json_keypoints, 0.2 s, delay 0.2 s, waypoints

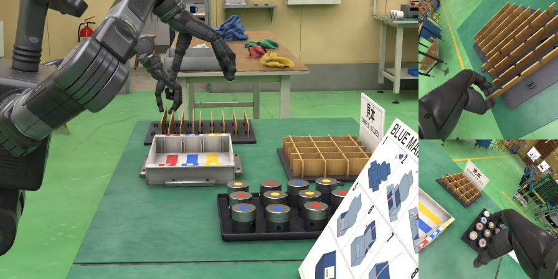R 447 -226 275, 0 0 -100, 100 0 0, 96, tips 15 -12 123, 21 106 124, 4 106 125, -13 107 122, -28 104 102. L 457 560 37, -16 3 -99, -96 23 16, 14, tips 15 -32 124, 24 -61 125, 7 -61 125, -10 -40 66, -21 -39 60. Base. Camera 233 -1532 486, 17 95 -26, 98 -18 -2
{"right": {"points": [447.4, -225.6, 394.6, 389.1, -225.8, 274.7, 505.1, -225.8, 274.4], "thumb": [15.0, -12.0, 123.1], "index": [21.1, 105.6, 124.2], "middle": [4.0, 106.3, 125.3], "ring": [-12.5, 106.7, 121.6], "little": [-28.1, 104.4, 102.2]}, "left": {"points": [475.7, 556.5, 155.6, 440.6, 563.9, 39.9, 472.9, 556.3, 34.5], "thumb": [15.1, -32.5, 124.4], "index": [24.0, -61.0, 125.5], "middle": [6.5, -61.1, 125.5], "ring": [-9.6, -40.2, 65.8], "little": [-21.2, -39.0, 59.7]}, "base": [0.0, 0.0, 0.000]}

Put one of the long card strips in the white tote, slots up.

{"right": {"points": [447.1, -225.7, 394.2, 388.9, -225.8, 274.3, 504.9, -225.8, 274.2]}, "left": {"points": [475.9, 556.7, 155.5, 447.2, 562.5, 38.7, 466.4, 558.0, 35.4], "thumb": [16.1, -41.5, 123.4], "index": [20.4, -51.7, 124.4], "middle": [4.5, -52.1, 123.5], "ring": [-9.6, -40.3, 66.4], "little": [-20.8, -38.7, 59.2]}, "base": [-0.1, -0.3, 0.000]}
